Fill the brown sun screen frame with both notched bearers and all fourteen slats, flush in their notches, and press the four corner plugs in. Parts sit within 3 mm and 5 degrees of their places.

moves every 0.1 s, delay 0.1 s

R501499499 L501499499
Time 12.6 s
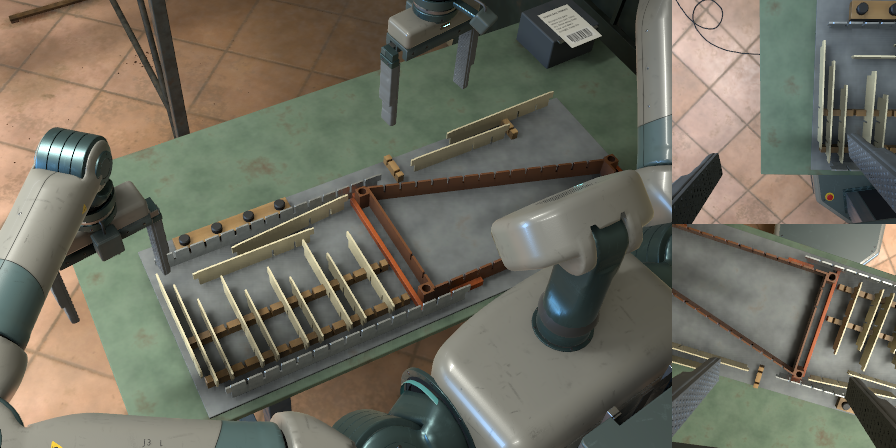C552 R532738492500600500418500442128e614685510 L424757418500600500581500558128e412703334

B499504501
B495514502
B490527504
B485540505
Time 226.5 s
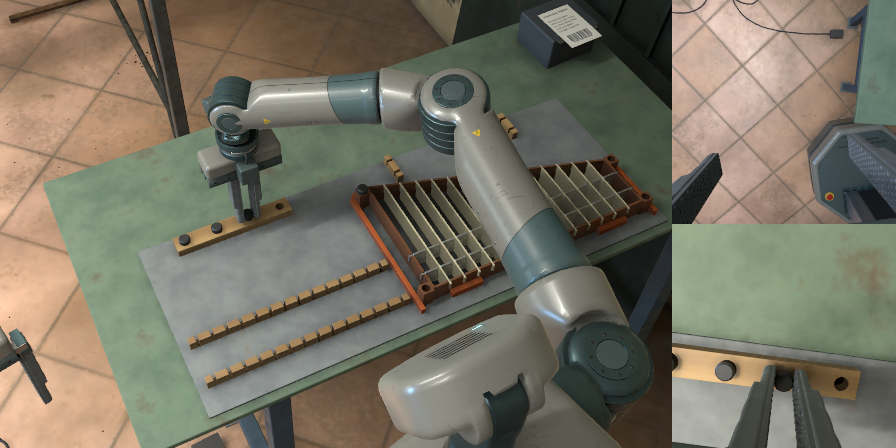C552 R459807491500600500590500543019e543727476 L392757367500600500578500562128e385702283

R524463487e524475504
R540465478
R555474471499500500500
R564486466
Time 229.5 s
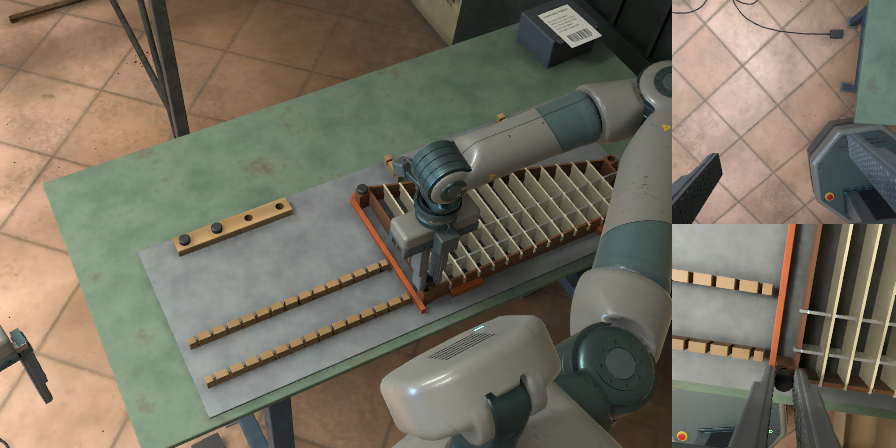C552 R536799451500600500590500544019e617722474 L393757367500600500578500562128e385702283

R501508499
R500509499
R500510500
R500511500
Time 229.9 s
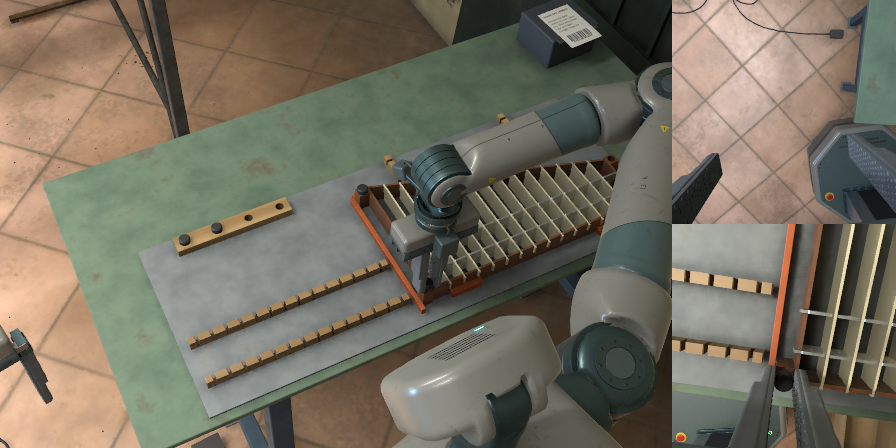C552 R536801451500600500590500544019e617723475 L393757367500600500578500562128e385702283

R500511500
hold
hold
R500503500
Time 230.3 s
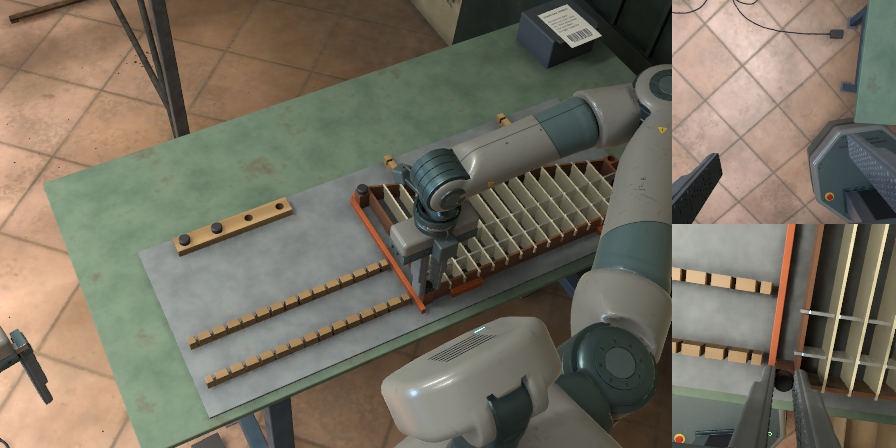C552 R536803451500600500590500544019e616724475 L393757367500600500578500562128e385702283

R500500500
R500497500
R500495500
hold
hold
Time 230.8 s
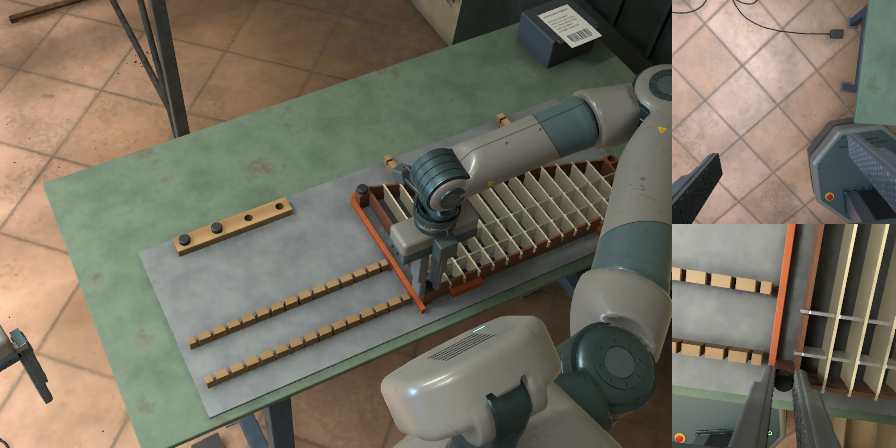C552 R536803451500600500590500544019e616724475 L393757367500600500578500562128e385703283

hold
R500495500501501501518
hold
hold
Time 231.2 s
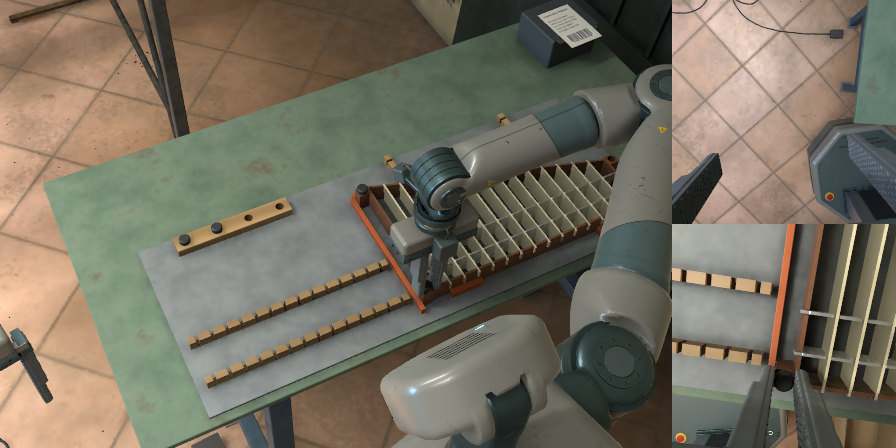C552 R535802451499600500590501544035e617724475 L393757367500600500578500562128e385702283

R501499499500500500500
R500498499
R498489500
R494478502e493485500
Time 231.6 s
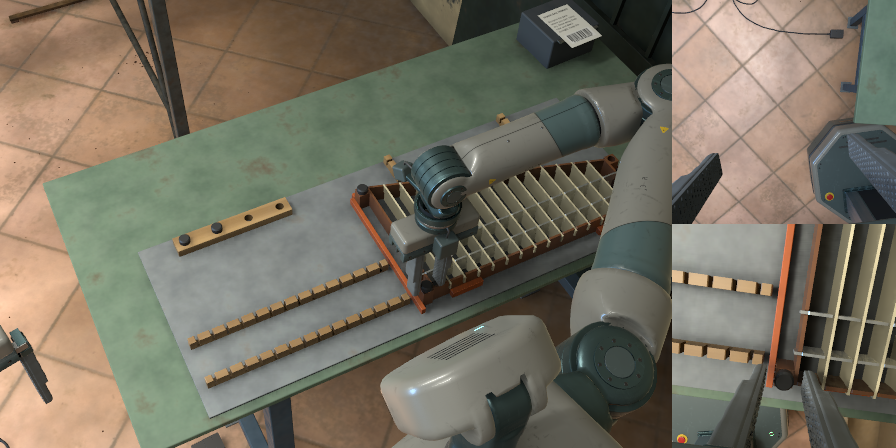C552 R535802451499600500590501544037e617723475 L393757367500600500578500562128e385702283

R479473507
R463474514
R447482520
R436489524
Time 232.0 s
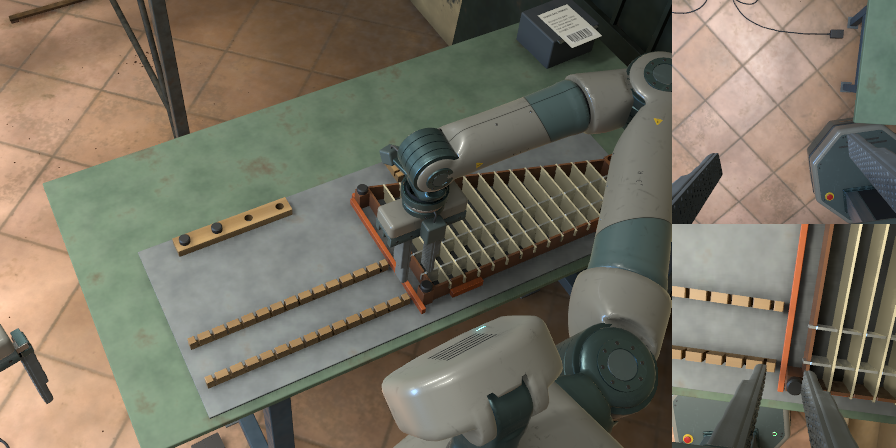C552 R528794454499600500590501544037e612719476 L393757367500600500578500562128e385702283

R431495526e432489512
R429498526
R428499527
R428499527
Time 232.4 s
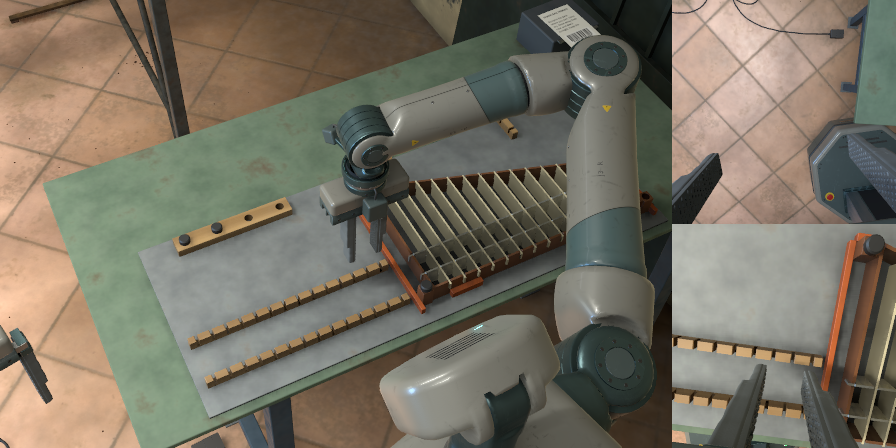C552 R507792462500600499590500544037e592715479 L392757367500600500578500562128e385702283

R428500527
R428500527
R428500528
R429500528
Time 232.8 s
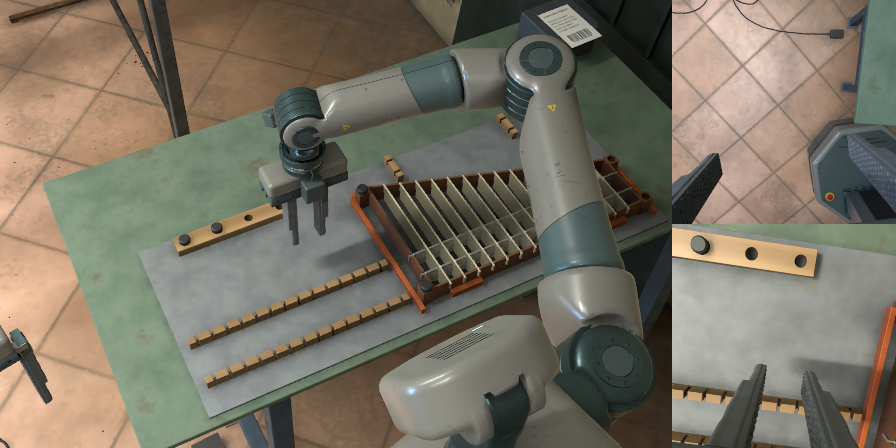C552 R483792471500600499590500544037e570715480 L392757367500600500578500562128e385702283

R429500528e429507487
R429503527e428510483
R434510526501500501500e430513480
R442518523e436522480
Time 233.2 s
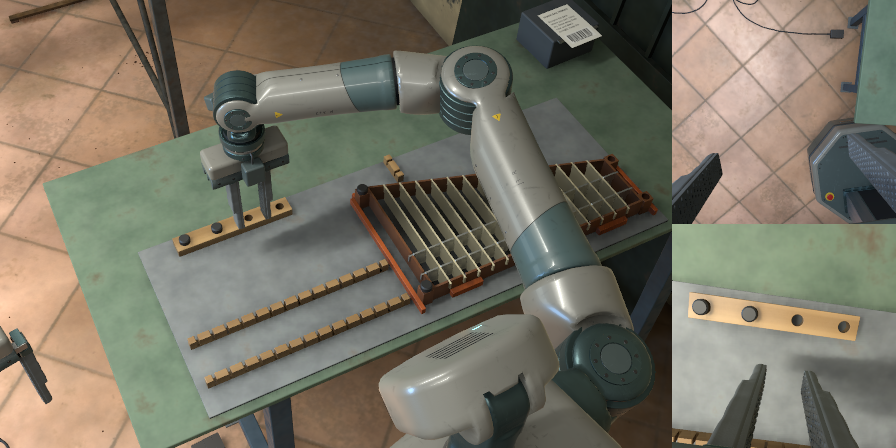C552 R461793479500600499590500544037e548717476 L392757367500600500578500562128e385702283

R458526517e451525484
R474530511e468523489
R488524506e482517494
hold
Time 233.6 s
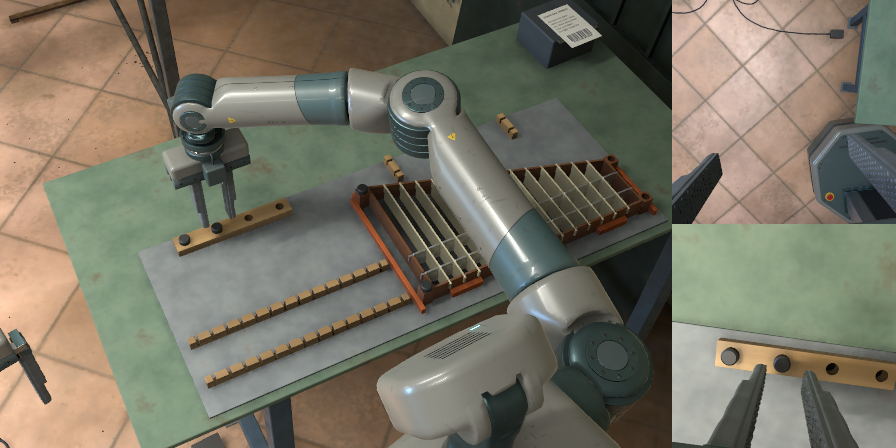C552 R447801484500600499590500544037e531723471 L392757367500600500578500562128e385702283

hold
hold
hold
hold
hold
